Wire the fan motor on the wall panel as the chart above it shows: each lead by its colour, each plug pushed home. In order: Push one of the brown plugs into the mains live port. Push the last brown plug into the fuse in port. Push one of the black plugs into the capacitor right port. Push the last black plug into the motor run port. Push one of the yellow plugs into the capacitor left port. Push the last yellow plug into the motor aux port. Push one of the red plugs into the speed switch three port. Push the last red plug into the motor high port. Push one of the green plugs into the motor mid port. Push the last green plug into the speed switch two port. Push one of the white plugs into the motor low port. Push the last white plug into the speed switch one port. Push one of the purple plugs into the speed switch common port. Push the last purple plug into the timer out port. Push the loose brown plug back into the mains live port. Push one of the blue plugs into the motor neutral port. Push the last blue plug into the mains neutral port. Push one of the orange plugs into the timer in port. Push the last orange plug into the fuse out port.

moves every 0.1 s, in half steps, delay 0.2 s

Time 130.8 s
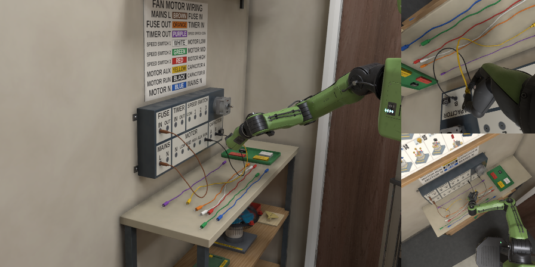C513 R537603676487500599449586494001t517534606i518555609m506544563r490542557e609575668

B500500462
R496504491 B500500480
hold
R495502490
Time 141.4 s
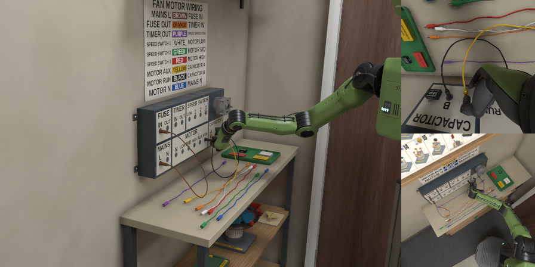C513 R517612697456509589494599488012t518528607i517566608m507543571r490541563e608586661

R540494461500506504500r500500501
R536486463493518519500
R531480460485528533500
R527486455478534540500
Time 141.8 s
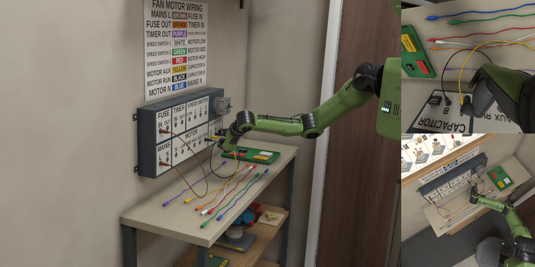C513 R526610689457508590494599488011t517528607i517566608m507543574r490540566e614587663

R524498449473536542500
R517506445470536543500
R511510446468536541500
R504514446465536542500
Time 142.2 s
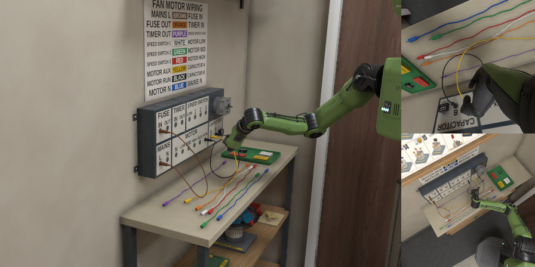C513 R533607682476514596463590478011t517528607i517566608m507543574r490540566e616587665

R498516445464536541500
R494518445465536539500
R491518445463536538500
R486520445463536538500
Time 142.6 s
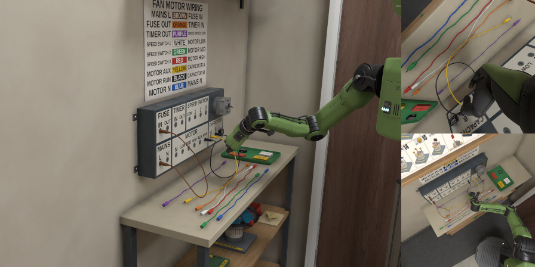C513 R536610672495533594431567472011t517528607i517566608m507543574r490540566e617590662

R483520448464536537500
R484518453468530530500
R487516460475522522500
R491512472487512513500
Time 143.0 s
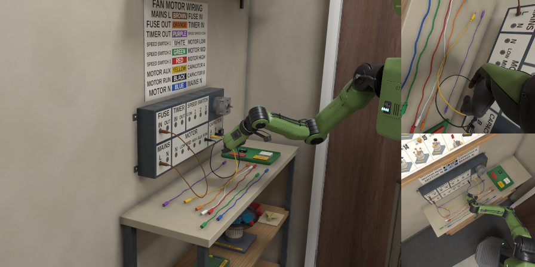C513 R534614663506558581410537479011t517528607i517566608m507543574r490540566e616593658

hold
hold
R496506488500500500500
B500500501
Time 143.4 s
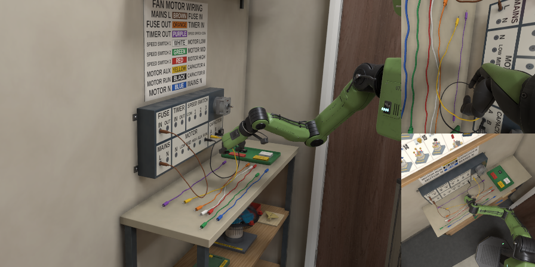C513 R533615658507568573404525486011t517528607i517566608m507543574r490540566e615594657

B500500511
R498504487 B500500528
R497504486 B500500543
R496504484 B500500546
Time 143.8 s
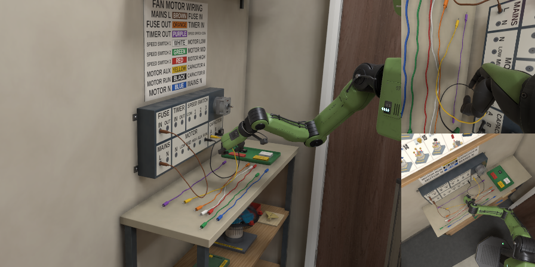C513 R531616656505568573405525484011t517528607i517566608m507543574r490540566e614594656

B500500538
B500500520
R501506491
R500506493
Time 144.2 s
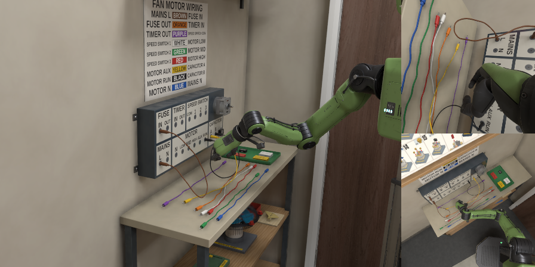C513 R522615637497568573407525472011t517528607i517566608m507543574r490540566e605594647

R499506490
hold
hold
R491512480489510507500
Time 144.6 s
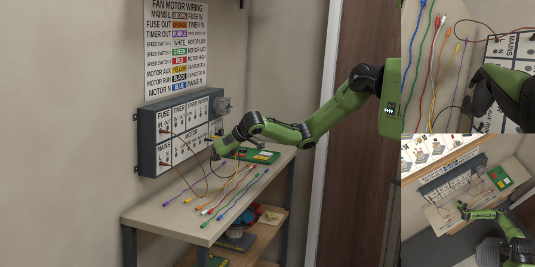C513 R522615637497568573407525472011t517528607i517566608m507543574r490540566e604594647

R480520472477520514500
R470530461466530522500
R464536455457536525500
R462538451453540528500
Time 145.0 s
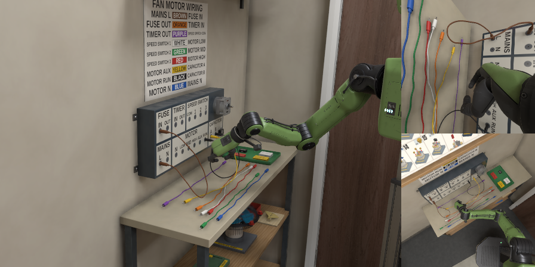C513 R519619634499578562402513482011t517528607i517566608m507543574r490540566e603595644

R462538451450540528500
R460540450449540527500
R459538452449540527500
R457536455449540527500
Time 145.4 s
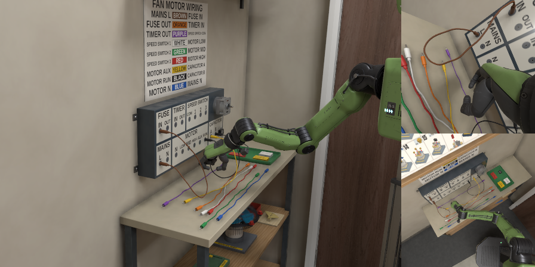C513 R510627625495595531401491512011t517528607i517566608m507543574r490540566e602597639

R455536462447540526500
R453534465447538526500
R452534467445538525500
R454538468446538524500
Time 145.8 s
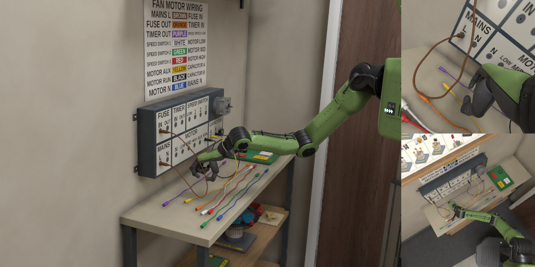C513 R501633618483599500410485541011t517528607i517566608m507543574r490540566e601598636

R459544471448534520500
R471552478465524512500
R488556486482512503500
R497538489
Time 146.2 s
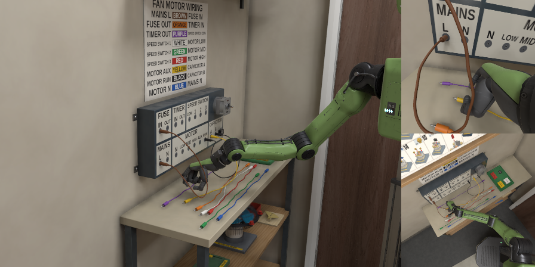C513 R491640613464588470426493567011t517528607i517566608m507543574r490540566e599599631

R502516489500502500500
hold
hold
hold
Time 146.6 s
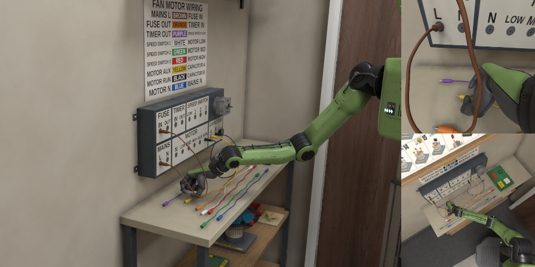C513 R490646612464587466428497569011t517528607i517566608m507543574r490540566e598600628

hold
hold
R504508486500500500500
R505508484
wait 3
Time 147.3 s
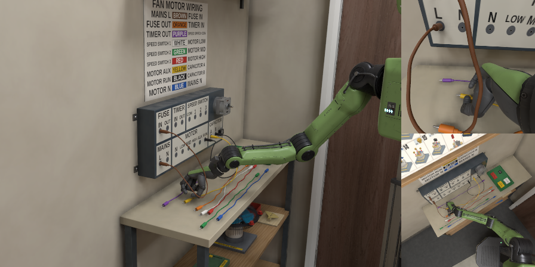C513 R490646612464587466428497569011t517528607i517566608m507543574r490540566e598600627

R502520489502498501500
R501534491
R501540491500498500500
R501536491
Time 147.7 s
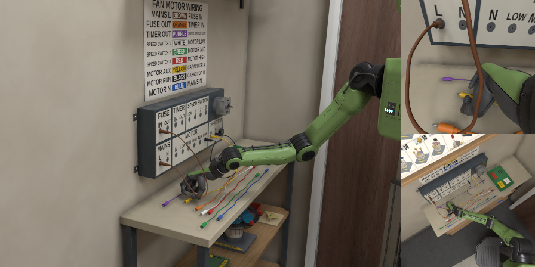C513 R490648612464587466427497568011t517528607i517566608m507543574r490540566e598600627

R502522489500500500500
R503514490t500504500i501496500
Ri501495500
Ri500495500
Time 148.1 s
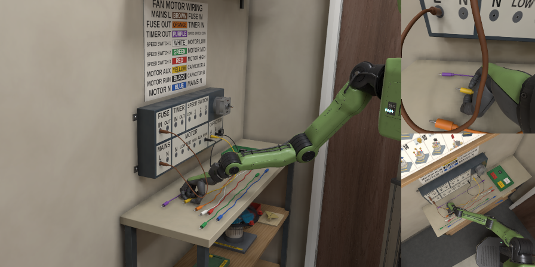C513 R490652612465587465426497568010t518530605i517566608m507543574r490540566e598600625

Rt499502501i500495500
Rt499502501i500495500
Rt499502501i501495500
Rt499503501i501495500
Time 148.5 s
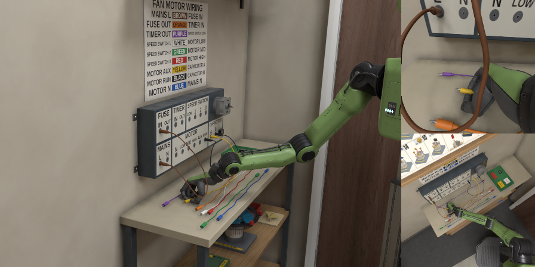C513 R490652611465587465426497568004t518532606i518559608m507543574r490540566e598600625

Rt499499500i500499499
Rt499503499i500496498m500500499r500500499
Rt500507497i501493496m500500497r500500497
R502508492t500509497i502492496
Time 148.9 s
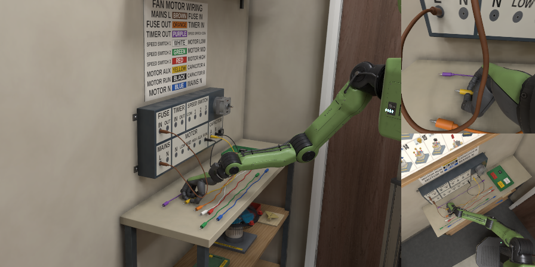C513 R490652611465587465426497568002t519533606i519556608m507543574r490540566e598600625

R502488492503502499500m500500497r500500497
R502462492503502502500t500508497m500500497r500500497
R501440491503502507500t500507497m500500497
R504440489503500507500t500504498i500496498m500500497r500500497
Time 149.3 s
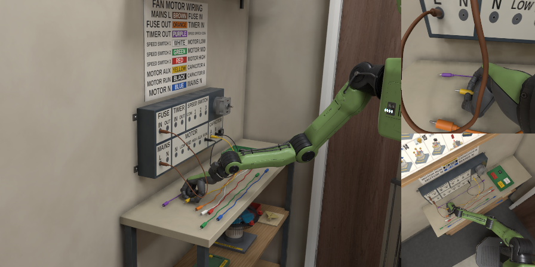C513 R490648612464587466427497568000t518534606i520555607m507543569r490540562e598600627

R504464489504500505500t500503498m500500497
Rm500500497r500501497
R501506487m500501498
hold
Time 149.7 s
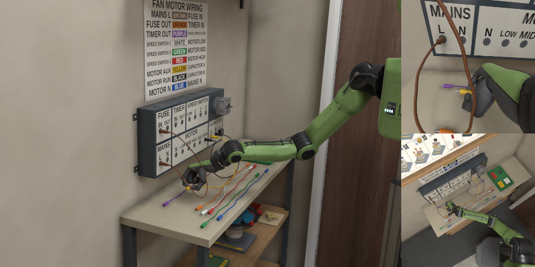C513 R490639612462586468427493568000t518534606i519555607m507543566r490540559e599600630

Rr500501499
R504502489
R516486496501502503500
R531464507501506505500
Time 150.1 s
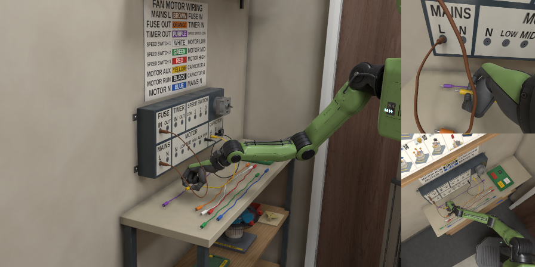C513 R490639612462586467427493568001t518534606i519555607m507544565r490542557e599600630

R550440514498516503500
R563420515496526502500t500504498
R570410516496534500500t500505497i500495497m500500499r500501499
R569412521494544499500t500506497i500494497
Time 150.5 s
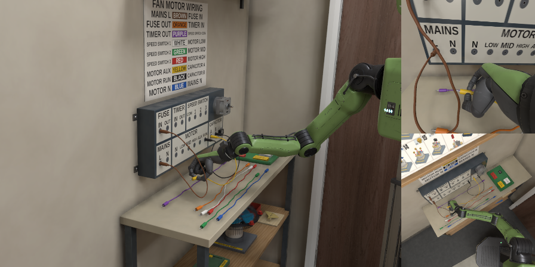C513 R497628616457585470433492574001t518534606i519555607m507544565r490542557e603599638

R565426544494552499500t501507497i501493497m500501499
R556444571498560499500t501508496i502492496
R543464591503564499500
R531480603504566500500m500500499
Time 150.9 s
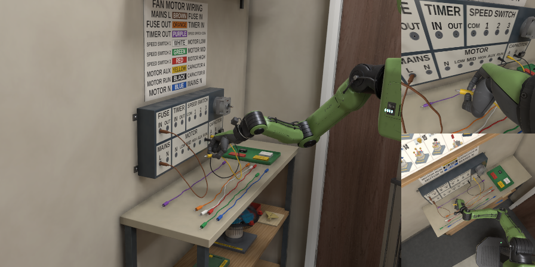C513 R512610626449584482461496592001t518534606i519555608m507545563r490543556e606593650

R525494610506568501500
R520508610504570500500
R515534600499570495500
R502556585493566489500
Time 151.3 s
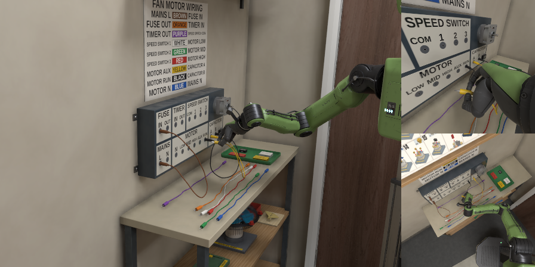C513 R519605651446584510508493599001t518534606i520555608m507545563r490543556e604584658

R478548559488548488500
R456524539486526492500
R450508526488510497500
R456504518493502500500
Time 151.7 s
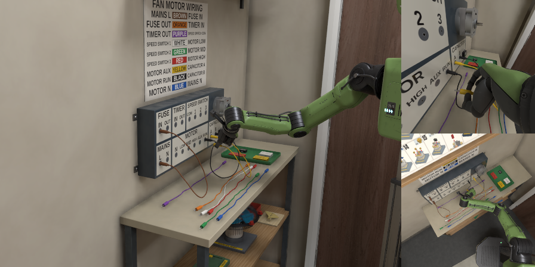C513 R516614669460589523547498588001t518534606i520555608m507545562r490543556e595583651

R475502511496498502500
hold
Rt501507496i500493496
Rt500504498i499496498
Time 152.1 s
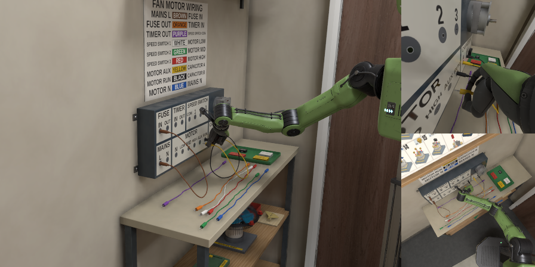C513 R510614672459589520548502588001t518534606i520555608m507545562r490543556e591581649

Rt500503498i499497498m500500501
hold
R497500498i501496498r500500501
R496498500m500500501
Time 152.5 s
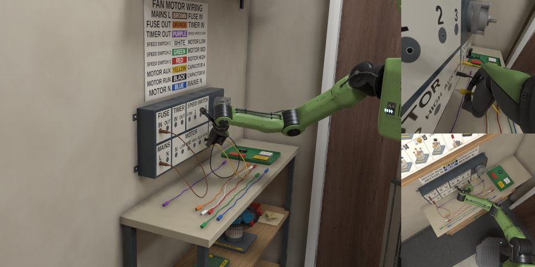C513 R510614672459589520547502588001t518534606i519556608m507545563r490543556e591581649

R496496500
hold
R499500497
hold
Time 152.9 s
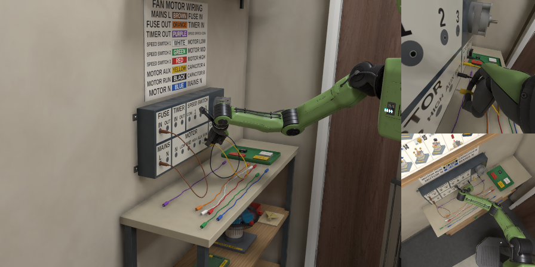C513 R510614673459589520547502588001t518534606i519556608m507545564r490543557e591581649

hold
R493500500
R486500503497500501500
R484500504497500501500
R487500502
R490500501499500502500
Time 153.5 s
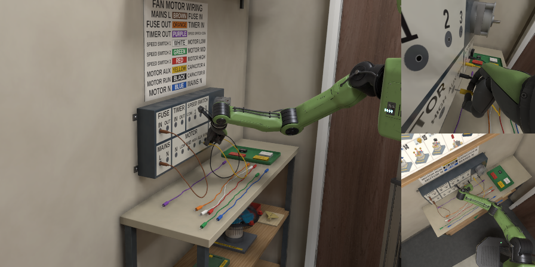C513 R507614674459589518547504588001t518534606i519556608m507545564r490543557e589580648

R490500501499500502500
Ri501495497
Rt501504498i501494496
R496502500500500500500t501505498i501493496m500500499r500500499
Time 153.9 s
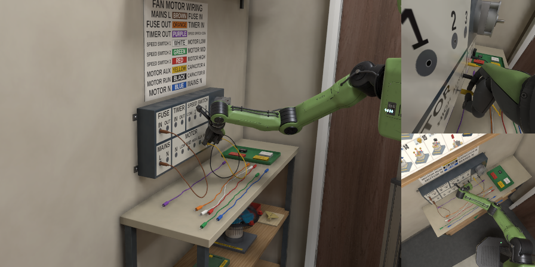C513 R506614675458589517547505588001t517535606i519556608m507545564r490543557e588579648

hold
Rt502506497i502492495
Rt502507497i502491494
Rt503513494i503487491
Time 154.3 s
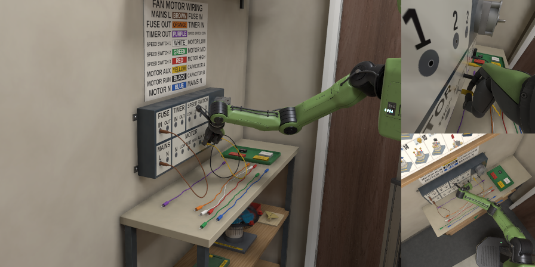C513 R506614675458589517547505588001t516535606i519556608m507545563r490543556e588579648

R498500496t504518489i504481486
R498498496t504519489
Rt504520489i505480485
R494498499499500502500
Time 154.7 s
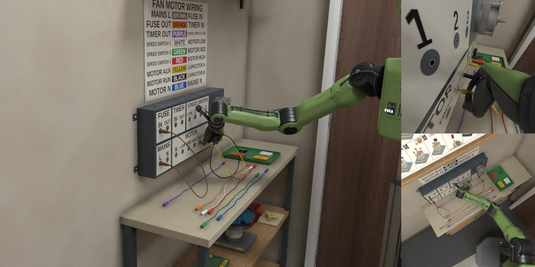C513 R505614674458589517547505588000t516535606i519555608m507545563r490543556e588579647

R487500502496500502500
R481500505496500502500
R480498507496500502500
R478500510496500502500
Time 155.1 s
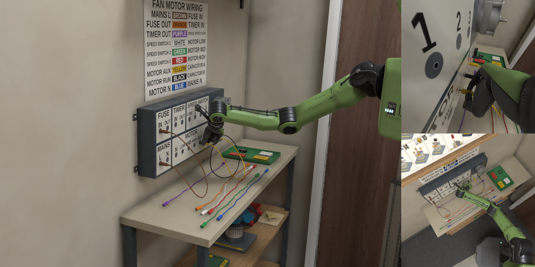C513 R504614675458589516547507588000t516536606i518556609m507545563r490543556e586578646

R480500509
R485502505499500502500
hold
R489502503
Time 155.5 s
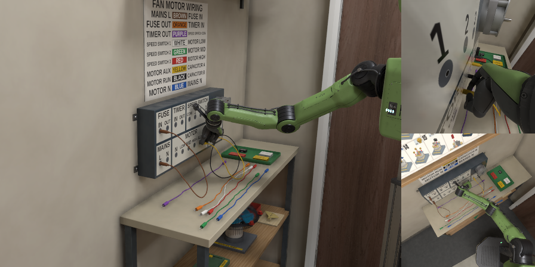C513 R503613676457589514547509588000t514536605i518556609m507545563r490543556e585577645

R495502501502498501500
R496502500
hold
R496502502500500500500
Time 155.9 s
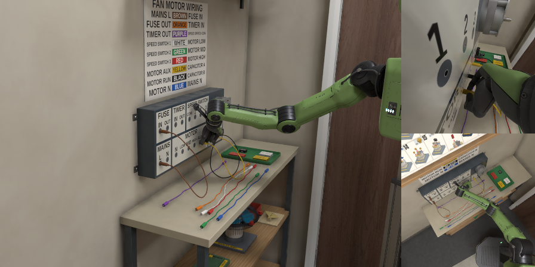C513 R502613676457589514547509588000t514536605i518556609m507545563r490543556e585578646

hold
Rt506519489i505480485
R498502499
R502502497503500499500
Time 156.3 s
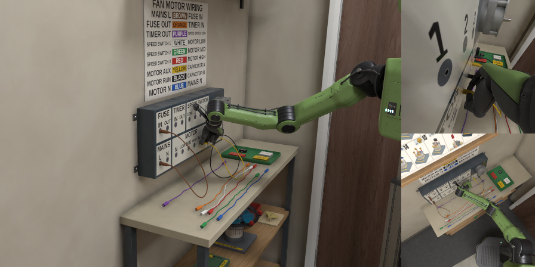C513 R502613676457589515547509588000t514536605i518556609m507545563r490543556e585578646

R505502496t503510495i502489493
Rt499500500i500499500
Rt499499500i500502500
Rt499497500i500503500
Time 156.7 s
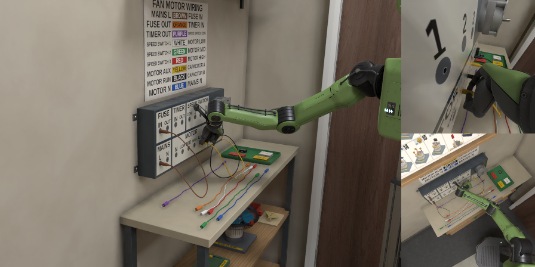C513 R503614675457589515547508588000t515536606i518556609m507545563r490543556e586578646

Rt499496500i499504500
Rt500494500i499507499m500499503r500499502
Rt502495501i500505499m500499507r500499505
Rt503500501m500498507r500499505
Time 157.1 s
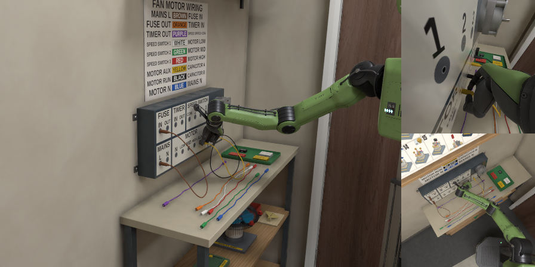C513 R503614676457589515547508588007t514531606i518561609m507545564r490543556e586578646

R510492492501502498500t502499501i499503500m499500506r500499506
R524480487505504496500i499502500m499500504r500499505
R539472482509504496500t501499500m500500503r500499504
R548476475513502498500m500500502
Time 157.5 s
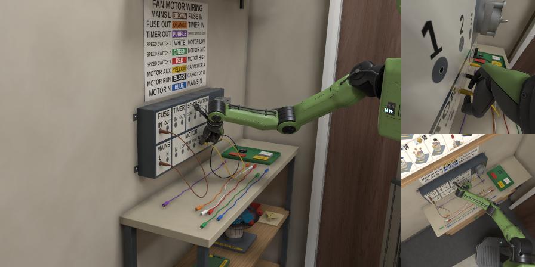C513 R505612674459589517549506587011t517529607i517565608m506544572r490541564e587578647

R553476478518494501500
R556474489528480503500
R562480505537468497500
R568494522540462480500
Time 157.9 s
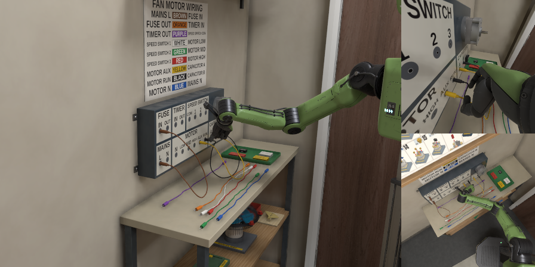C513 R515607671457587526546496589011t517528607i517566608m506543574r490540566e593580652

R570514535542466462500
R571534545539472451500
R570546551536476444500
R568552555531478441500
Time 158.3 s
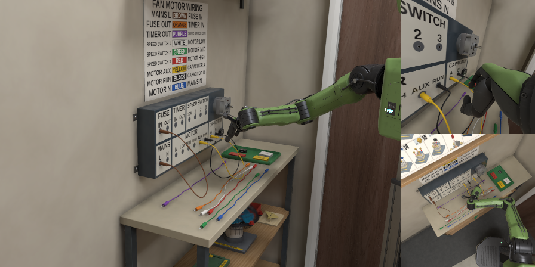C513 R533608680468585542514460591011t517528607i517566608m506543574r490540566e609572671

R568554557527480439500
R569554560524482440500
R568552562523482439500
R565550562519480437500
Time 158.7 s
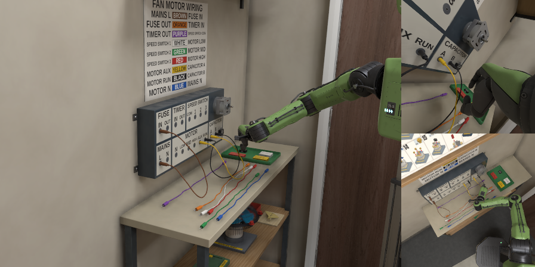C513 R547617692494583556483444581011t517528607i517566608m506543574r490540566e615566676

R562548563517478438500
R558544558514478438500
R547542549509474438500
R529540536504470439500
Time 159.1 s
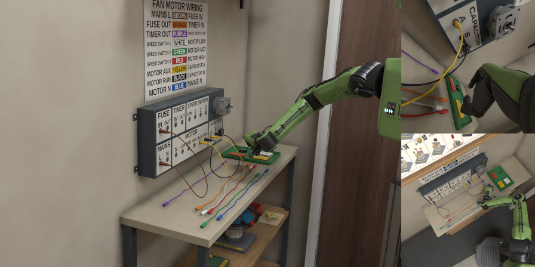C513 R561628706520571568446451568011t517528607i517566608m506543574r490540566e620561680

R509536524499466443500
R493534512496462449500
R488536504491466460500
R491544499486478477500
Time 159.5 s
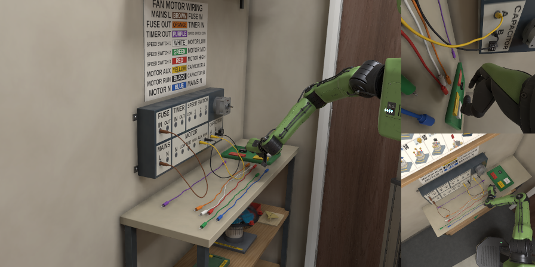C513 R567636714532557576416480550011t517528607i517566608m506543574r490540566e623559682

R497538498485490493500
R500518496
R500502496
hold
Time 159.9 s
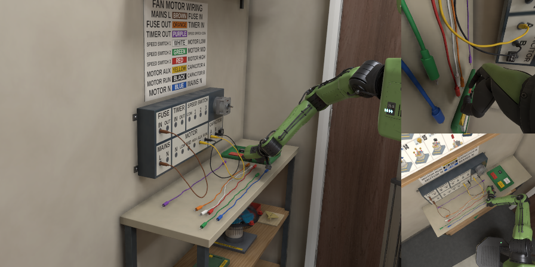C513 R565644715529559575408497538011t517528607i517566608m506543574r490540566e625561682

hold
hold
R503498499
R504498500
R506496501
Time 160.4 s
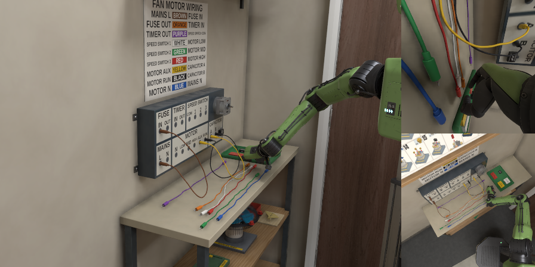C513 R565644714529560575408497538011t517528607i517566608m506543574r490540566e625561682

hold
hold
hold
R505510510500500493500t500501500i500499500
R511524521501502487500
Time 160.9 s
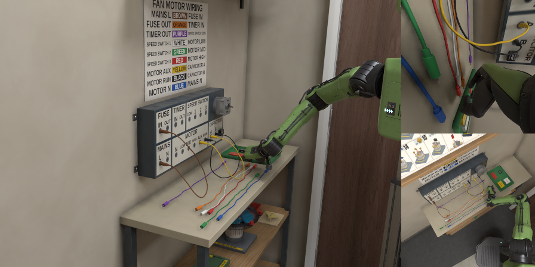C513 R565644715529560575408497538011t517528607i517566608m506543574r490540566e625561682

R511532516497502489500
R504532505491500495500
R501520498494500499500
Rt500503500i500497501
